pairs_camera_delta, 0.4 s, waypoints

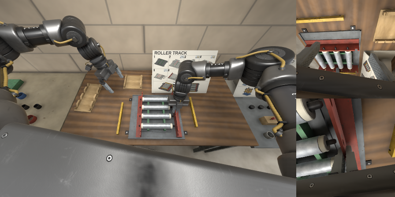R 171 79 666, 0 70 71, 100 1 0, 5. L -183 -88 604, 32 60 73, 32 -80 51, 110. Base. Head 10 57. Camera 663, 0 -54 -84

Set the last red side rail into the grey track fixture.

R: position x=+0 y=+3 z=+1 rotation rx=+1.5 ry=+0.0 rz=+0.0 grip=-5 | L: position x=+0 y=+0 z=-1 | base forward=+0 left=+0 turn_left=+0.0
